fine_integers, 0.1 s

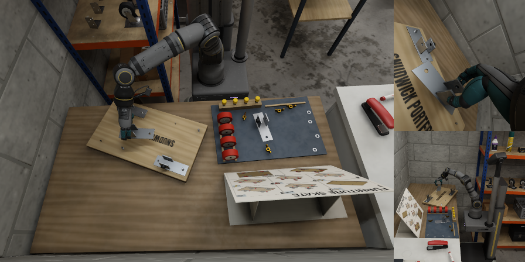R 464 -321 147, -2 -19 -98, 100 -6 0, 39, tips 13 15 104, 18 67 105, 4 67 105. Base. Camera 842 -33 890, -44 -4 -90, 1 100 -5
46405,-32066,14729,21857,20600,-2175,3917,1261,1515,10426,1796,6681,10529,353,6704,10549,0,0,0

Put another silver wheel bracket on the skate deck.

46846,-41006,14250,24040,18240,-2384,2422,1362,3242,10050,1696,5525,10350,366,5963,10417,2,5,1
